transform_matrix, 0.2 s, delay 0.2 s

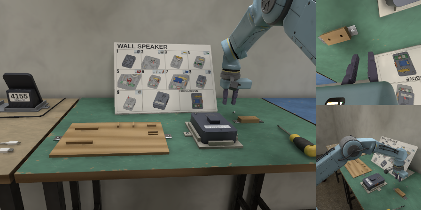R 685 -248 868, 4 -2 -100, 31 95 -1, 23. Base. Camera 79 264 1091, 89 -34 -31, -35 -94 3
matrix: -0.950 0.310 0.041 0.685 0.309 0.951 -0.023 -0.248 -0.046 -0.009 -0.999 0.868; gripper: 0.023
base: 0.000 0.000 0.000

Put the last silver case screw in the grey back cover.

matrix: -0.911 -0.409 0.055 0.694 -0.411 0.911 -0.026 -0.278 -0.040 -0.047 -0.998 0.861
